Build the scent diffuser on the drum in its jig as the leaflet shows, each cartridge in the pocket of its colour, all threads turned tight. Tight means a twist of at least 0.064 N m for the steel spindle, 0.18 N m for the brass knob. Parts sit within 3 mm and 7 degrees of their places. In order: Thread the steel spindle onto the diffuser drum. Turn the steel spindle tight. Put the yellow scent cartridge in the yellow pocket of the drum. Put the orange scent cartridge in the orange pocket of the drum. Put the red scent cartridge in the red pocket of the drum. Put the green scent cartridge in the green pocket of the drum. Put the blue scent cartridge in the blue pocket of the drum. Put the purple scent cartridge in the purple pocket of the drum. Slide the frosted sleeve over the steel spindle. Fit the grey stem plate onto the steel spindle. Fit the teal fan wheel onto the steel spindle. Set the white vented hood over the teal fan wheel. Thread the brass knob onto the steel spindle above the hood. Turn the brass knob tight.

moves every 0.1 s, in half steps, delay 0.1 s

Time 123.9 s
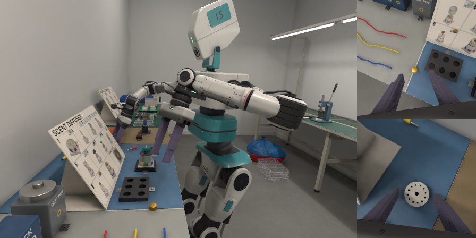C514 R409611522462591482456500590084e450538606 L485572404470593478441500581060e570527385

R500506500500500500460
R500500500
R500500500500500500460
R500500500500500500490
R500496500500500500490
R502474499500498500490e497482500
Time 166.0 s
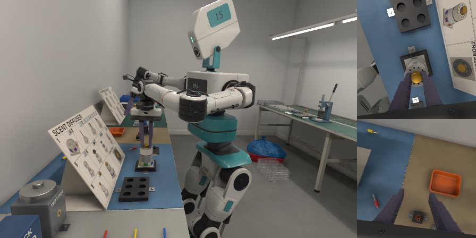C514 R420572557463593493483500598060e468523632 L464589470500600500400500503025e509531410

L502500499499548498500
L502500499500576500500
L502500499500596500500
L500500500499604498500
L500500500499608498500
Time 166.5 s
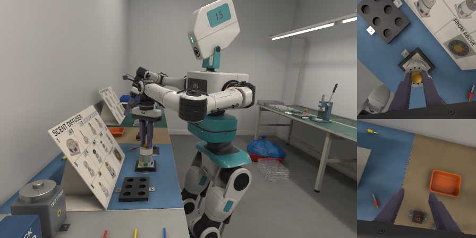C514 R420572557463593493483500598060e468523632 L464589470500600500417500555024e509530410

L500500500499608498500
L500500500499608498500
L500500500499608498500
L500500500500608500500
L500500500502608499500
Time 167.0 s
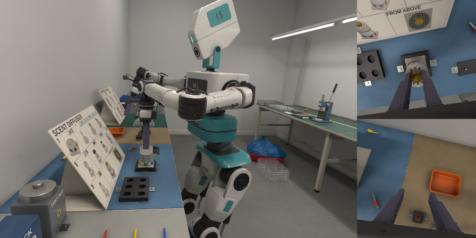C514 R420572557463593493483500598060e468523632 L464589470500600499505501600024e508530411

L500500500499608498500
L500500500499608498500
L500500500499608498500
L500500500500606500500
L500500500500608500500
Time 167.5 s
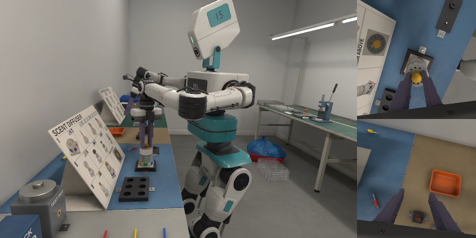C514 R420572557463593493483500598060e468523632 L464590470500600498588501547025e509529411

L500500500500608500500
L500500500500608497500
L500500500499608498500
L501500502500608500500
L501500502499608498500
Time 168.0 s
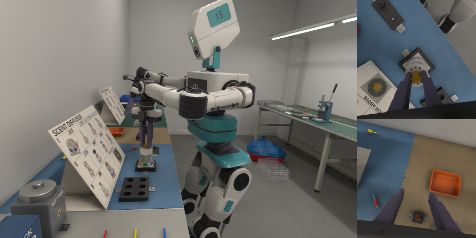C514 R420572557463593493483500598060e468523632 L464590470499600499580500440025e509529410

L500500500499610498500
L500500500500610497500
L500500500500608497500
L500500500500610500500
L501500502500606500500
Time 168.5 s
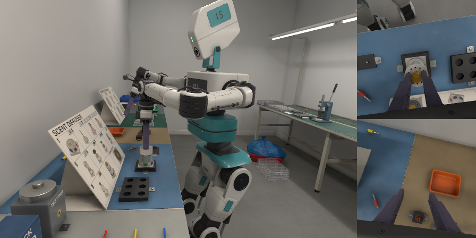C514 R420572557463593493483500598060e468523632 L464590470500600500500500400025e509528410

L501500502500586500500
L500502500500562500500
L500502500500534500500
hold
hold
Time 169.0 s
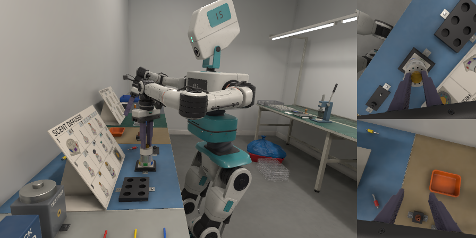C514 R420572557463593493483500598060e468523632 L464590470500600500436500423025e509528410

L501500502500502500510
hold
hold
hold
L499498498
L500478497500498500500
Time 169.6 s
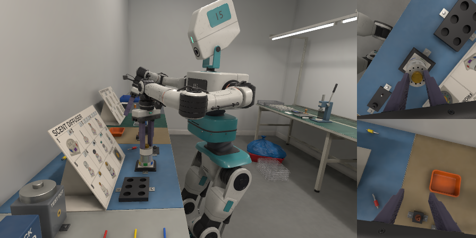C514 R420572557463593493483500599060e468523632 L464590470500600500435500424035e509528410

L501456492498492501500
L506448471494468509500
L511450450493442517540
L516454437494428522540
L517458434495426523540e548470463
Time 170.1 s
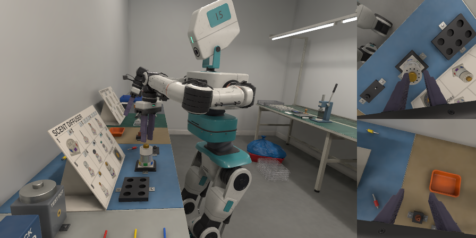C514 R420572557463593493483500598060e468523632 L466578462491599495463492408035e516521403

L517462434496426525540e552472463
L517466431500426527540
L517474428503430528540
L520486429504438526524
L516498444504454519500
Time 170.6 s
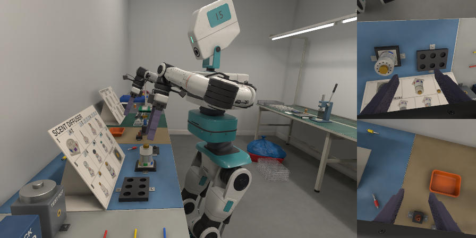C514 R420572557463593493483500598060e468523632 L471569445475595483527490404096e529517395

L510506463503472510500
L504506482501488504500
hold
hold
hold
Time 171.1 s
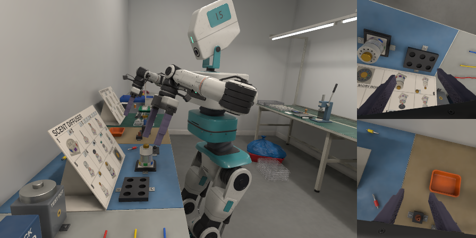C514 R420572557463593493483500599060e468523632 L473569436470593478550496414100e538519391

hold
hold
hold
hold
hold
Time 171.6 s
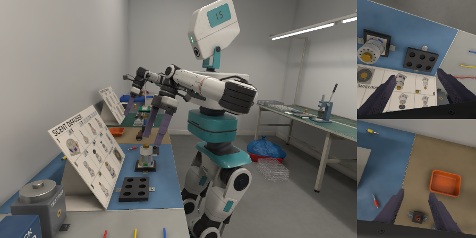C514 R420572557463593493483500599060e468523632 L473569436470593478550496413100e538519391

hold
hold
hold
hold
hold
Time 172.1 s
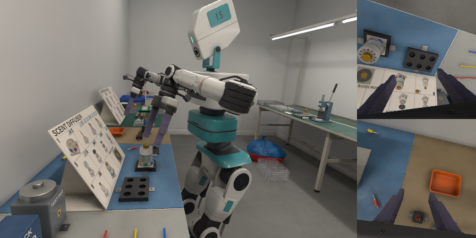C514 R420572557463593493483500598060e468523632 L473569436470593478550496413100e538519391

done
